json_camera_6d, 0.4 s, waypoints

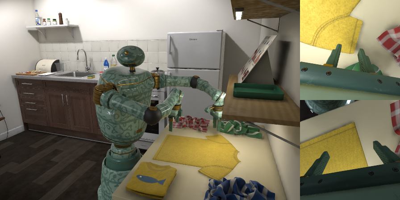R 155 160 1394, -1 91 42, 43 -37 82, 110. L 433 179 1410, 2 96 27, -19 -27 94, 42. Base. Camera 1392, -2 -96 -27
{"right": {"position": [0.155, 0.160, 1.394], "rotation": [-0.900, -0.194, 0.389, 0.435, -0.374, 0.819], "gripper": 0.110}, "left": {"position": [0.433, 0.179, 1.410], "rotation": [-0.981, 0.076, -0.180, -0.194, -0.265, 0.945], "gripper": 0.042}, "base": [0.000, 0.000, 0.000]}

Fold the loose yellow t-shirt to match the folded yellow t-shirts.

{"right": {"position": [0.152, 0.159, 1.414], "rotation": [-0.933, -0.098, 0.347, 0.361, -0.271, 0.893], "gripper": 0.110}, "left": {"position": [0.432, 0.178, 1.410], "rotation": [-0.981, 0.076, -0.180, -0.193, -0.264, 0.945], "gripper": 0.042}, "base": [0.000, 0.000, 0.000]}
